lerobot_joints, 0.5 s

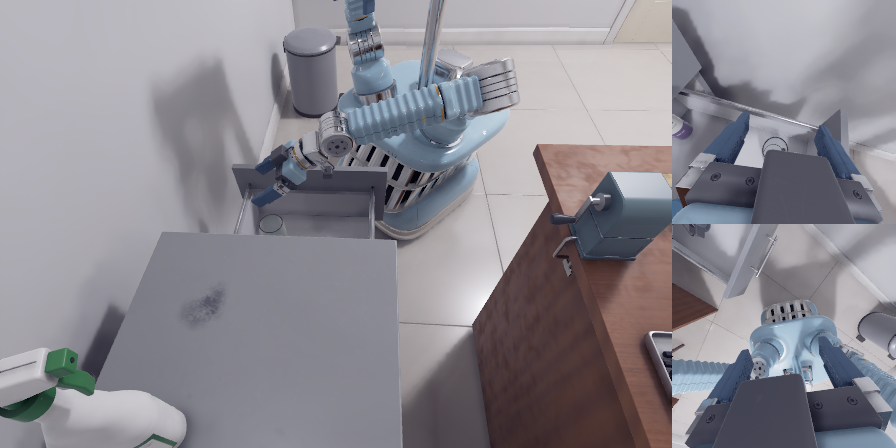R joints -53 18 4 66 -13 113 54, 312 14 506, 0 0 -100, 0 -100 0, 94. L joints 31 40 52 94 -49 21 -4, 688 108 243, 64 -50 -59, -62 -79 0, 94. Torso joints 153. Camera 932 699 877, -37 -48 -79, -76 65 -4
{"right_j1.pos": -53.3, "right_j2.pos": 17.6, "right_j3.pos": 4.0, "right_j4.pos": 65.7, "right_j5.pos": -13.0, "right_j6.pos": 113.3, "right_j7.pos": 53.9, "right_grip.pos": 100, "left_j1.pos": 31.2, "left_j2.pos": 39.6, "left_j3.pos": 52.1, "left_j4.pos": 93.9, "left_j5.pos": -49.3, "left_j6.pos": 20.9, "left_j7.pos": -3.5, "left_grip.pos": 100, "t1.pos": 153.0}

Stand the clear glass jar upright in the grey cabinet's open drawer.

{"right_j1.pos": -53.4, "right_j2.pos": 17.6, "right_j3.pos": 4.0, "right_j4.pos": 65.7, "right_j5.pos": -13.0, "right_j6.pos": 113.3, "right_j7.pos": 53.9, "right_grip.pos": 100, "left_j1.pos": 31.0, "left_j2.pos": 39.7, "left_j3.pos": 51.8, "left_j4.pos": 93.9, "left_j5.pos": -49.4, "left_j6.pos": 20.7, "left_j7.pos": -3.5, "left_grip.pos": 100, "t1.pos": 153.0}
